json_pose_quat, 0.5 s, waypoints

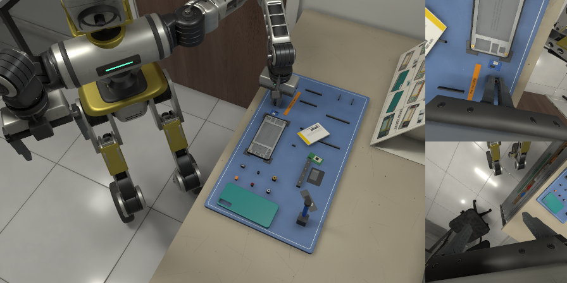R 359 -183 381, 0 0 -100, 0 100 0, 110. L 216 435 30, -1 0 -100, -77 -64 1, 9. Base. Camera 910 -45 1059, -52 19 -83, 40 92 -4
{"right": {"position": [0.359, -0.183, 0.381], "rotation": [0.001, 0.000, 1.000, -0.001], "gripper": 0.110}, "left": {"position": [0.216, 0.435, 0.030], "rotation": [0.002, 0.905, -0.424, -0.004], "gripper": 0.009}, "base": [0.000, 0.000, 0.000]}

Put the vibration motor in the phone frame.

{"left": {"position": [0.228, 0.423, 0.043], "rotation": [0.001, 0.905, -0.425, -0.002], "gripper": 0.007}}
